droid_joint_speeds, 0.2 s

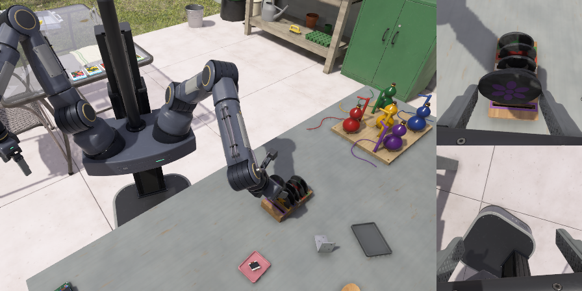R joints 16 -22 -28 129 -29 60 20, 171 -415 934, 0 0 -100, -77 -64 0, 110. L joints -1 48 -3 66 -56 90 -55, 546 376 931, -24 63 -74, 94 35 0, 74. Torso joints 455. Base. Camera 1042 9 1663, -69 24 -68, 33 94 0

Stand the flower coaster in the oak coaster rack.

[0.00, 0.00, 0.00, 0.00, 0.00, 0.00, -0.01, 0.00, -0.09, 0.49, -0.13, -0.29, -0.36, 0.23, 0.15, 0.41, 0.000, 0.000, 0.000, 0.00]
